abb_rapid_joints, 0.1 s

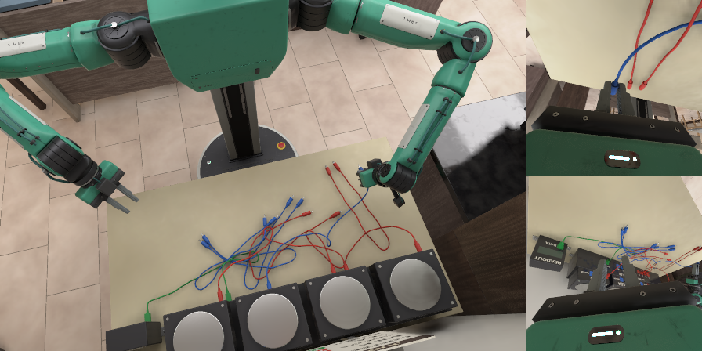R joints 76 95 -82 135 90 -55 -7, 425 -351 259, 35 36 -87, -72 69 0, 26. L joints 79 61 -109 103 102 -83 -134, 423 354 74, -49 -7 -87, 14 -99 0, 12. Torso joints 757. Base. Camera 801 -32 1098, -40 5 -91, 23 97 -4
T_ROB_R: MoveAbsJ [75.6,95.0,-81.5,135.3,90.1,-55.0,-6.7], vmax, fine, tool0;
T_ROB_R: g_MoveTo 26.4;
T_ROB_L: MoveAbsJ [79.4,60.9,-108.8,102.6,101.6,-83.3,-133.6], vmax, fine, tool0;
T_ROB_L: g_MoveTo 11.7;
Set_torso [757.0];
Set_base [0.0,0.0,0.0];

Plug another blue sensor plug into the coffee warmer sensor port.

T_ROB_R: MoveAbsJ [75.6,95.0,-81.6,135.3,90.1,-55.0,-6.7], vmax, fine, tool0;
T_ROB_L: MoveAbsJ [79.3,62.3,-106.9,100.3,106.3,-80.5,-125.1], vmax, fine, tool0;
T_ROB_L: g_MoveTo 0.0;
